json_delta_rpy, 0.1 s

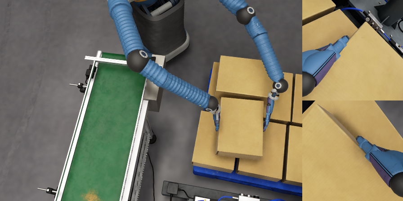R 1042 -92 462, 63 63 -46, -27 -38 -89, 29, tips 62 120 83, 27 159 113, 4 170 119, -18 161 114. L 1074 42 438, -31 -89 -33, -82 8 57, 31, tips 62 -120 84, 27 -161 111, 4 -172 118, -18 -162 112. Camera 1377 -683 2343, -36 13 -92, 56 82 -10

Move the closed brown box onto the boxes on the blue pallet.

{"right": {"position": {"x": -4.3, "y": -4.6, "z": 0.2}, "grip": 0.22}, "left": {"position": {"x": 5.1, "y": 2.9, "z": -0.1}, "rotation": {"roll": 0.9, "pitch": -0.8, "yaw": 1.5}, "grip": 0.21}}
